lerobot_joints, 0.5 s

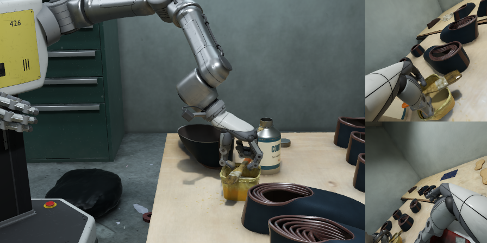R joints 25 57 -5 117 -122 47 -92, 626 -197 297, 37 86 -35, 92 -38 3, 104, tips 9 -10 133, 25 112 135, 7 113 135, -11 113 131. L joints 96 41 -120 62 -104 44 -95, 811 264 70, 7 3 -100, -88 -47 -8, 16, tips 16 -27 122, 18 -73 124, 7 -47 78, -11 -43 69. Torso joints 467. Camera 1698 -729 644, -70 63 -32, 68 74 -3
{"right_j1.pos": 25.1, "right_j2.pos": 57.2, "right_j3.pos": -5.5, "right_j4.pos": 117.5, "right_j5.pos": -122.1, "right_j6.pos": 46.7, "right_j7.pos": -92.1, "right_grip.pos": 100, "right_thumb_x.pos": 8.8, "right_thumb_y.pos": -9.9, "right_thumb_z.pos": 133.1, "right_index_x.pos": 24.9, "right_index_y.pos": 112.2, "right_index_z.pos": 134.9, "right_middle_x.pos": 6.5, "right_middle_y.pos": 112.7, "right_middle_z.pos": 135.4, "right_ring_x.pos": -11.4, "right_ring_y.pos": 113.1, "right_ring_z.pos": 131.4, "left_j1.pos": 96.0, "left_j2.pos": 41.4, "left_j3.pos": -120.2, "left_j4.pos": 61.5, "left_j5.pos": -103.5, "left_j6.pos": 44.1, "left_j7.pos": -95.4, "left_grip.pos": 16, "left_thumb_x.pos": 15.8, "left_thumb_y.pos": -27.3, "left_thumb_z.pos": 122.3, "left_index_x.pos": 17.8, "left_index_y.pos": -73.3, "left_index_z.pos": 124.0, "left_middle_x.pos": 6.9, "left_middle_y.pos": -46.6, "left_middle_z.pos": 77.6, "left_ring_x.pos": -10.8, "left_ring_y.pos": -43.2, "left_ring_z.pos": 69.1, "t1.pos": 467.2}

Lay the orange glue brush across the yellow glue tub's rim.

{"right_j1.pos": 25.1, "right_j2.pos": 57.3, "right_j3.pos": -5.5, "right_j4.pos": 117.5, "right_j5.pos": -122.1, "right_j6.pos": 46.7, "right_j7.pos": -92.0, "right_grip.pos": 100, "right_thumb_x.pos": 8.8, "right_thumb_y.pos": -9.9, "right_thumb_z.pos": 133.1, "right_index_x.pos": 24.9, "right_index_y.pos": 112.2, "right_index_z.pos": 134.9, "right_middle_x.pos": 6.5, "right_middle_y.pos": 112.7, "right_middle_z.pos": 135.4, "right_ring_x.pos": -11.4, "right_ring_y.pos": 113.0, "right_ring_z.pos": 131.4, "left_j1.pos": 99.3, "left_j2.pos": 44.0, "left_j3.pos": -119.7, "left_j4.pos": 65.1, "left_j5.pos": -102.8, "left_j6.pos": 46.0, "left_j7.pos": -96.0, "left_grip.pos": 16, "left_thumb_x.pos": 16.2, "left_thumb_y.pos": -26.9, "left_thumb_z.pos": 122.3, "left_index_x.pos": 17.8, "left_index_y.pos": -74.5, "left_index_z.pos": 124.0, "left_middle_x.pos": 6.9, "left_middle_y.pos": -46.7, "left_middle_z.pos": 79.1, "left_ring_x.pos": -10.8, "left_ring_y.pos": -43.2, "left_ring_z.pos": 70.5, "t1.pos": 467.3}
